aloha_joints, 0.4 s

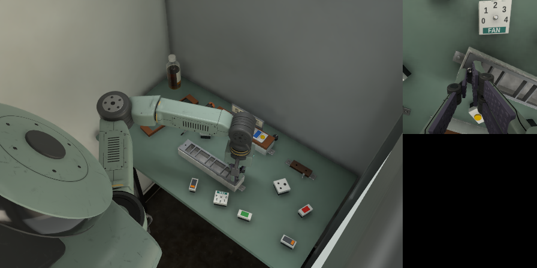R joints -55 96 89 119 84 88 91, 650 -35 57, 0 0 -100, -43 90 0, 7. Torso joints 605. Base. Camera 94 -374 1130, 45 40 -80, 65 -76 -1
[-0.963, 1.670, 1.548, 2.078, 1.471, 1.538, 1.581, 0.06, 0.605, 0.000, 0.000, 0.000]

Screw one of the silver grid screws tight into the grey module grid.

[-0.962, 1.672, 1.552, 2.083, 1.477, 1.539, 1.575, 0.19, 0.605, 0.000, 0.000, 0.000]
